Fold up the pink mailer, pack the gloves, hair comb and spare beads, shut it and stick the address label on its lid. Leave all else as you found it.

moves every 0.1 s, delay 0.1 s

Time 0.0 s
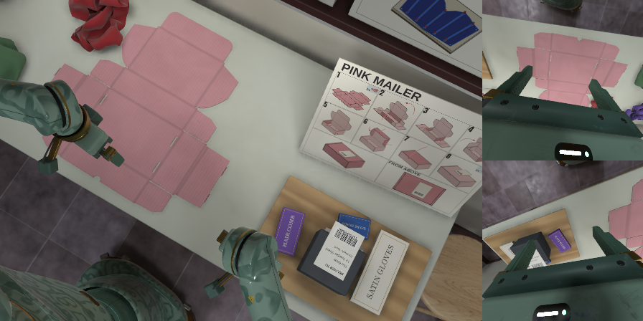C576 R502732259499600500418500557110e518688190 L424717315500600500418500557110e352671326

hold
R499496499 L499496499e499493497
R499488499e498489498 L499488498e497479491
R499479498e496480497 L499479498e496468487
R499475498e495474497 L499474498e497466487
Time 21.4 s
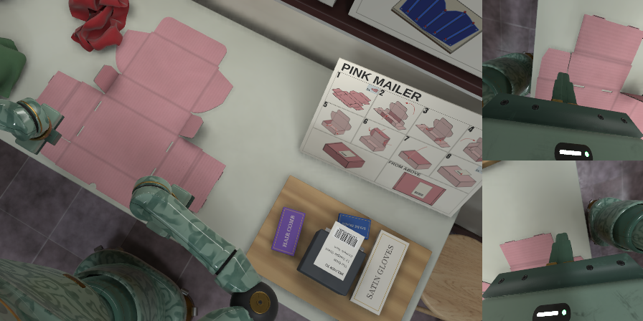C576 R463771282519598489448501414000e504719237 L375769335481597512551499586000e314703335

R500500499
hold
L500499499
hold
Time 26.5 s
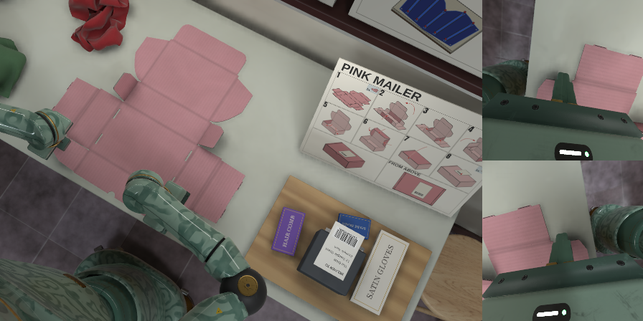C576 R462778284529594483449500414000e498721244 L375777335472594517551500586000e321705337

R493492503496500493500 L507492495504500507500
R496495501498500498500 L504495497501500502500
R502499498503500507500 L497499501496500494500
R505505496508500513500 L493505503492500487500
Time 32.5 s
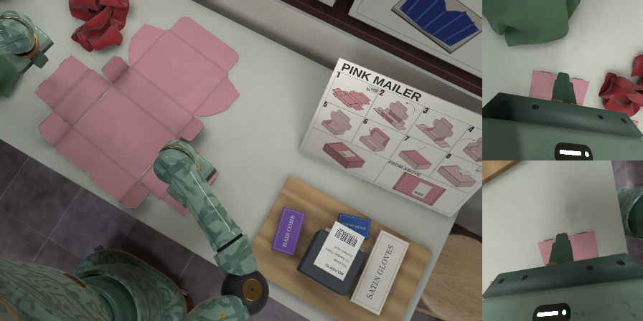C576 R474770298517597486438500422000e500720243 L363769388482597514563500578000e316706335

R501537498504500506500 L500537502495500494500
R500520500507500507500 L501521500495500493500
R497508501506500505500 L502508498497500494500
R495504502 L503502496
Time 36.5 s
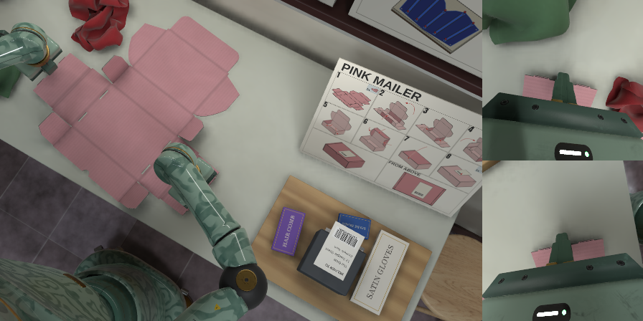C576 R475781298519597484437500422000e499717245 L363780388481597515562500578000e319710335

R494498503502500503500 L506497496498500497500
R495494503502500502500 L505494496498500497500
R494491503502500502500 L505492496498501497500
R493490503502500503500 L506491495
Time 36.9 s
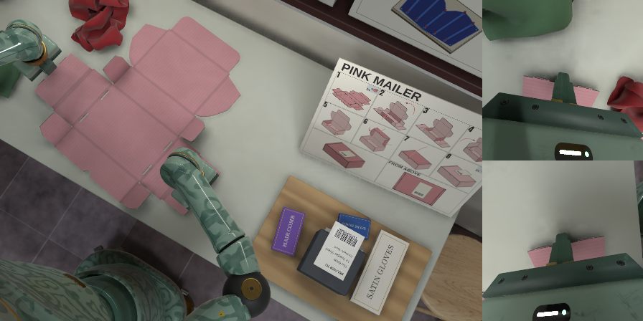C576 R474781299514598488437500422000e500719243 L364780388486598511562500578000e318711335

R493490504502500503500 L507491494498500497500
R492489505502500503500 L509490494497500497500
R490487506503500504500 L510489492497500496500
R487486508503499505500 L513487491496500495500
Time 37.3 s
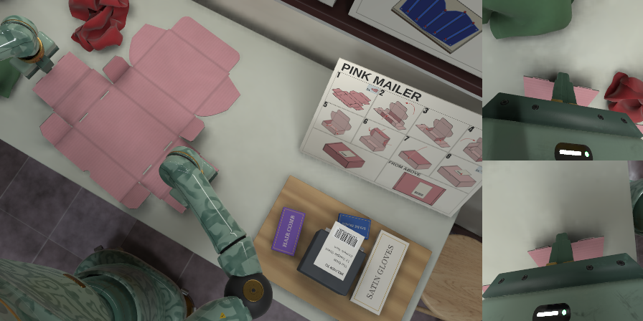C576 R473777300512599490437500422000e501717242 L365776387488599510562500578000e317709335

R484486510504499507500 L516487488495501494500
R482487512506500508500 L518488487493501492500
R480493513507500510500 L519494486492500490500
R480497514507500509500 L519498486492500491500
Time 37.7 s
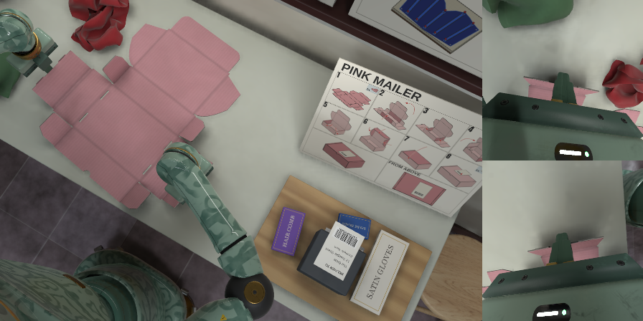C576 R469770303505600496438500422000e502715243 L369769383495600504563500578000e316706335

R480498514505500506500e493510506 L520499484495500494500
R478499516 L522499482
R476502518 L523502481
R475505519 L524505481
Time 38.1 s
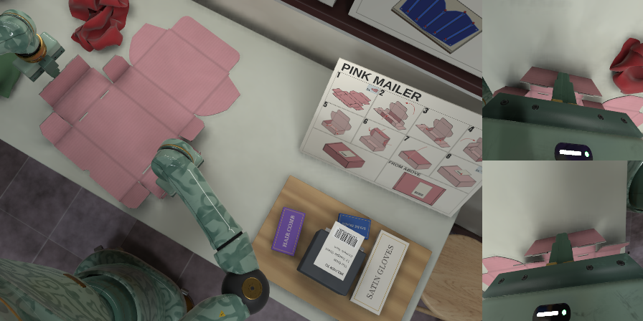C576 R461770309496600503438500422000e499718245 L377769377504600497562500578000e317707335

R476509518 L523510481
R479513515 L521514483
R485517511 L515517488
R490515507 L510514492
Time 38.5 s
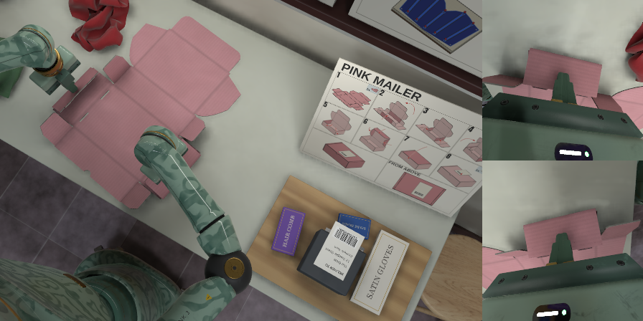C576 R452773317496600503437500422000e491720254 L386772370504600497562500578000e321709336

R500492500 L500492499
R510468492 L490468507e491481501
R519457484 L480456515
R526461478 L474461519
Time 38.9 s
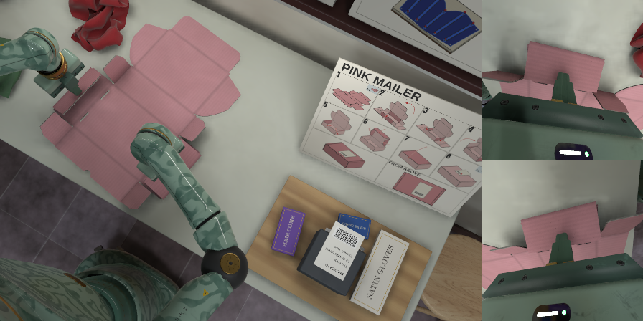C576 R451771317496600503437500422000e491718254 L387770369504600497562500578000e321707336

R531476475 L469476524
R533493474 L468494524
R523518482 L477519517
R512536491e502526486 L489536508
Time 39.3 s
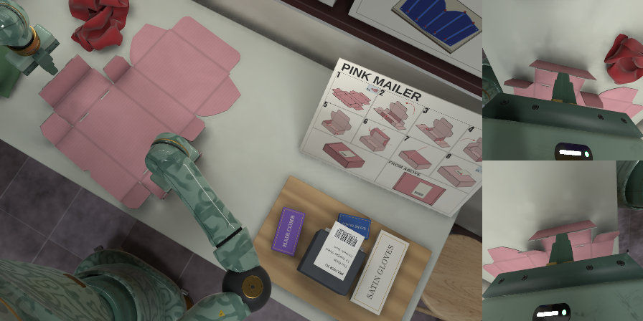C576 R463761308496600504437501422000e502712244 L375759379504600496562500578000e315703335

R503530497 L497530502
R501511499 L499512500
hold
hold
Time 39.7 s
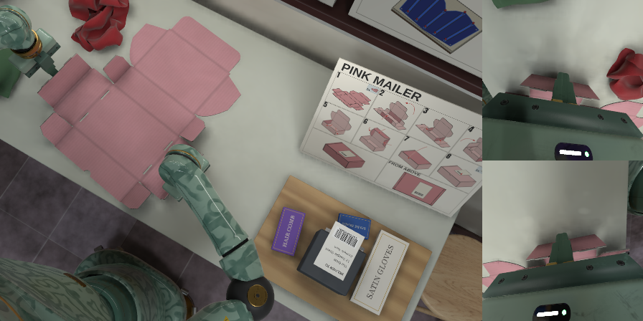C576 R466771306496600503438500422000e502719241 L372770381504600496562500578000e315707335

hold
hold
R499511502 L504511499
R498523504 L507522498
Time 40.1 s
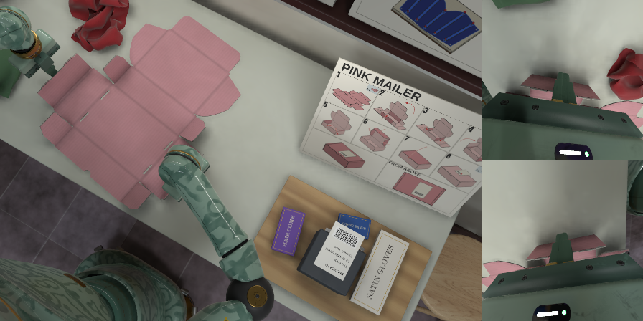C576 R466771306496600503437500422000e502719241 L372770381504600497562500578000e315707335

R495529506 L509529496
R493526506 L508526495
R492516506 L507516494
R492506505 L507506493
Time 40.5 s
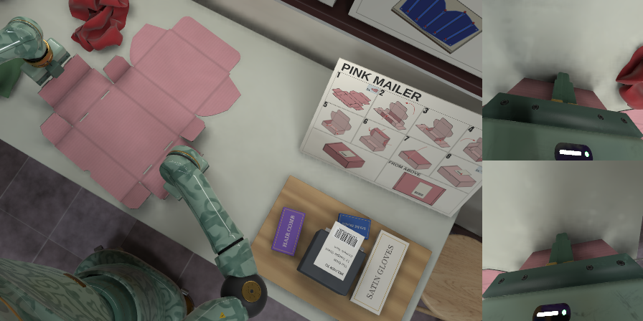C576 R464781308496600503438500422000e498725242 L376780379504600496562500578000e319712335

R492501506 L508501493
R492501506 L508500494
R493499505 L505498497
R495497504 L503496498
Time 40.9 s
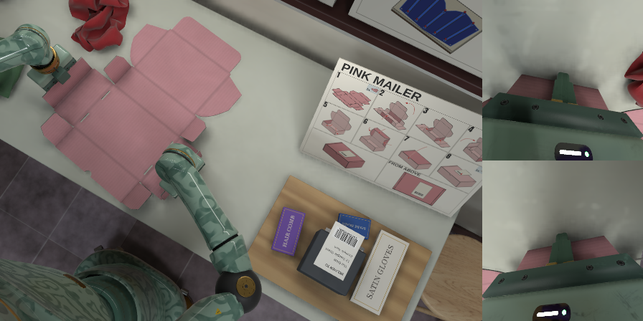C576 R462783310496600503437500422000e496726244 L379782377504600497562500578000e320713335

R496495503 L504494497
R496492501 L504493496
R495491501 L505492496
R495490502 L505491496
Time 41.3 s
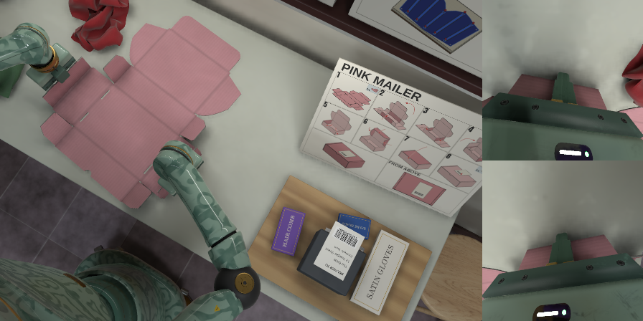C576 R461781310497600503437500422000e496725245 L378780377503600497562500578000e319712335

R495490503 L505490496
R494489503 L506490496
R493488503 L506489495
R493487504 L507488494
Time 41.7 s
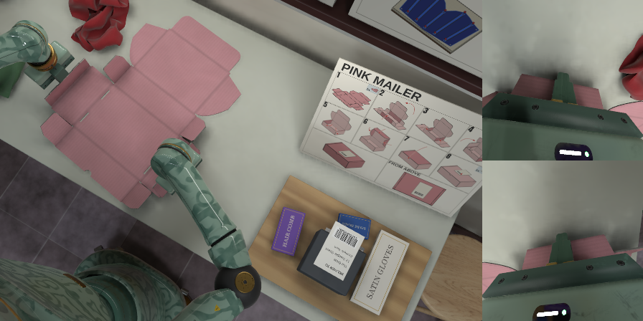C576 R460778311497600503437500422000e496722246 L379776377503600497562500578000e319711335

R492487505 L508487493
R491487506 L509488493
R489487507 L511488492
R488487508 L512488492
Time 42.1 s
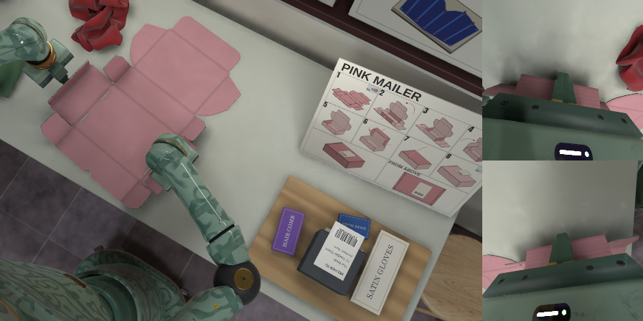C576 R459772312497600503437500422000e496719248 L381771375503600497562500578000e319708336

R488488508 L512490491
R489489508 L512491491
R489490508501500502500 L512491490499501498500
R489492508 L512492490498500498500e503494501
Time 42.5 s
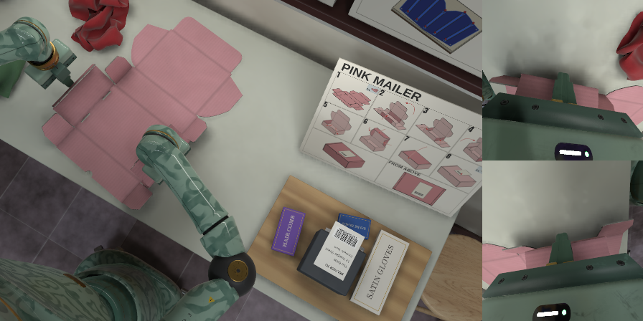C576 R454768316496600503438500422000e493716252 L385767372504600497562500578000e320706336

R488493508502500503500 L512493489497500497500
R488494509503500504500 L513495489497500496500
R488497509504500504500 L512497490497500496500
R489496507504500503500 L510496492497500496500
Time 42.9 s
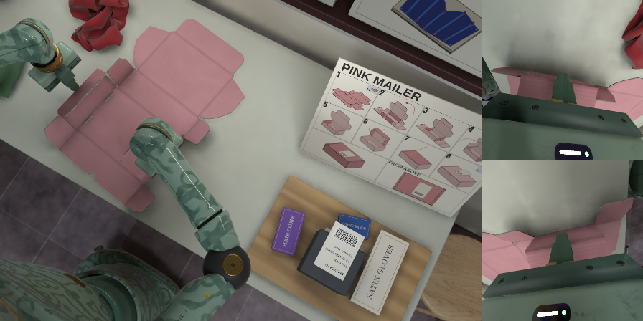C576 R450765319492600505437499422000e491716255 L390764368507600494563500578000e322705337

R500483499502500502500 L500483500
R512468490 L489468509
R520461484e520480487 L480460515
R521465482 L479464515
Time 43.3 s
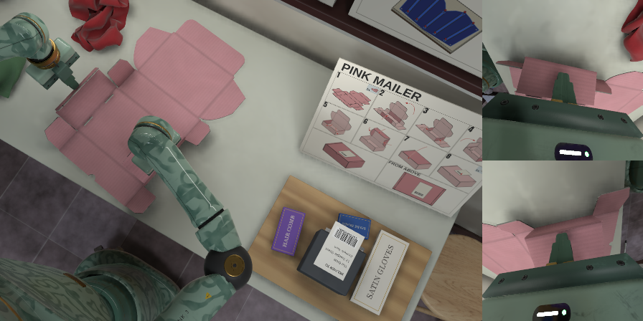C576 R449758320489599509437500422000e493713254 L390757368511599491562500578000e321702337

R514478488 L485478511
R506491495
hold
L500500499500500500500
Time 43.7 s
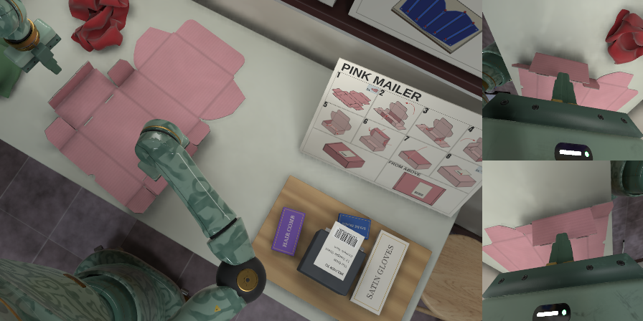C576 R455749315489599509437500422000e498707250 L384747372511599491563500578000e318698336

hold
hold
hold
R500499499 L499499499
hold
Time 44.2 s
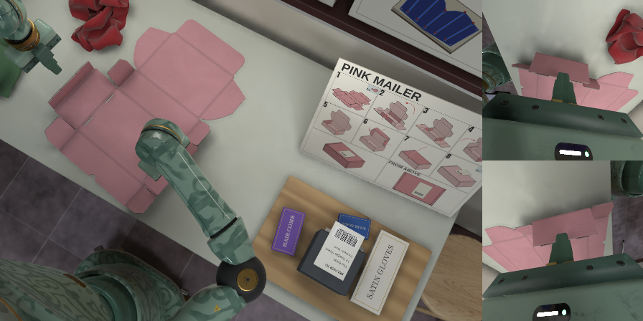C576 R455749315489599508437500422000e498707250 L384748372511599491563500578000e318698336

hold
R500500499
hold
R504499500 L509500493500500500540
R511499502499499499500 L524500481500500499540
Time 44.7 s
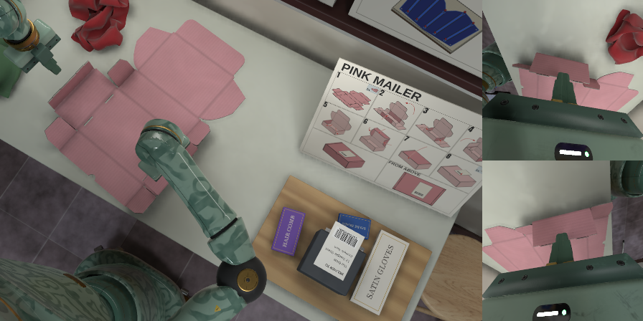C576 R455749315489599508437500422000e498707250 L384747372511599491563500578000e318698336

R517498503499498498500 L536500471499500499540
R519498504499498498500 L539501468499500499540
R519498504499499498500 L539503468499500498540
R518499503499498498500 L537508469499500498512
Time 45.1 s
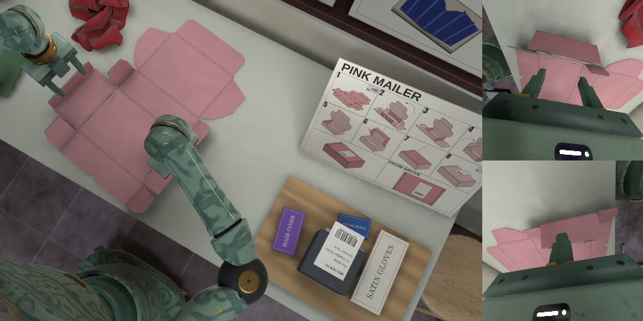C576 R461748316491599507439500421000e499706249 L397748362512599490562500578078e324698337

R518498503499498498500 L537514470
R519498504499499498500 L536519471499500499500
R519498504499499498500 L532525475499500498500
R518498504499498497500 L524533481499500498500e516518498
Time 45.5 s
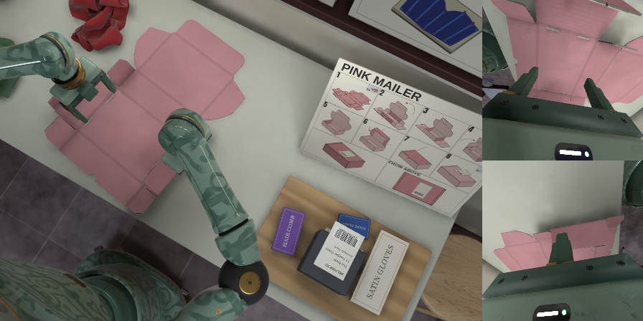C576 R469748317493600505441500419000e499705249 L412753349514598489562500578090e334701338

R518498504499498497500 L516541486499500498500e513521497
R518498504499498498500 L511546490499500499500
R518499504499498498500 L507543493499500499500
R516501505499499498500 L503535497
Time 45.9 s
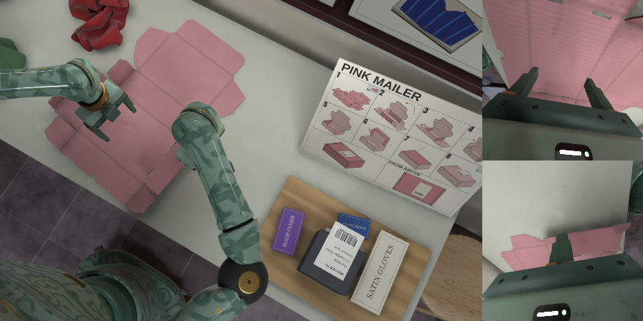C576 R477747319496600503443500418000e499704250 L420769343515598487562500578090e340710337

R513505507499499497500 L499524500
R511508509498498497500 L499516500
R510511511 L501509499500499499500
R509511511499498498500 L504504496500498500500
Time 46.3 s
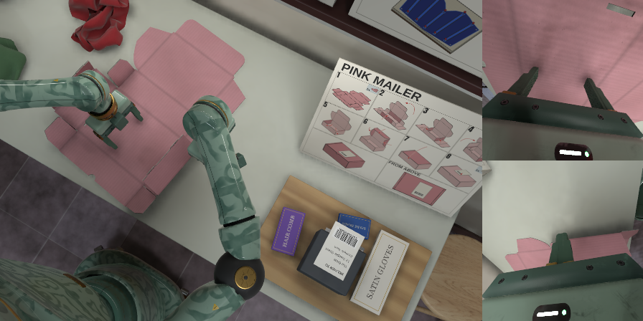C576 R483749322499600500445500416000e496705252 L421781342516598487562500578089e341716335

R509512511499498498500 L507504492500497500500
R510512511499498497500 L511504488500496500500
R510512512 L514505485499494500500
R510512512499499498500 L516505483500493499500
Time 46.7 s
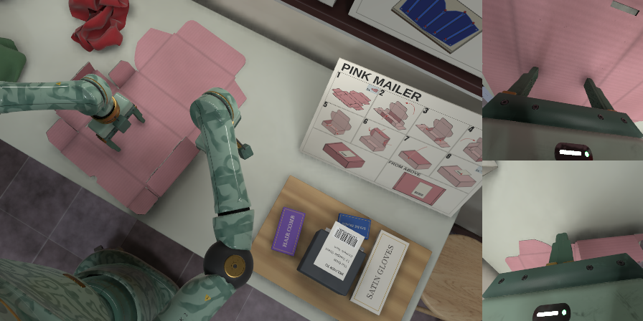C576 R487754327502600498448499415000e491706257 L423781340516598488559500580090e343716335

R508509509499499498500 L515505483500494499500
R504504504 L513504486499495499500
L510505491500496499500
hold
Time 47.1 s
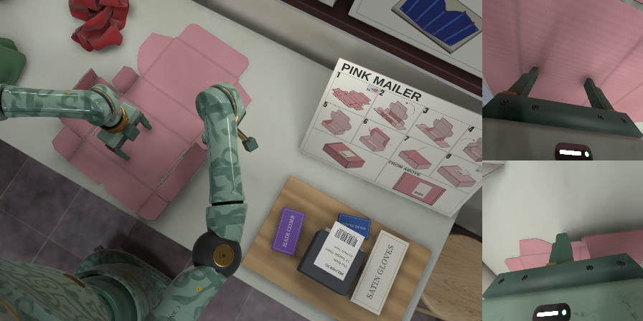C576 R490758330504600496449499414000e487707260 L429781335517598489552500585090e347716335

hold
hold
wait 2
R501500501
R501500502
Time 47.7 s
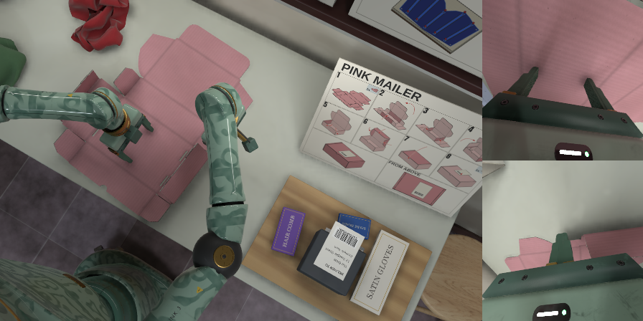C576 R490758330504600497449499414000e487707260 L430781333518598490551500586089e348716335

hold
hold
hold
R493514497501504501500
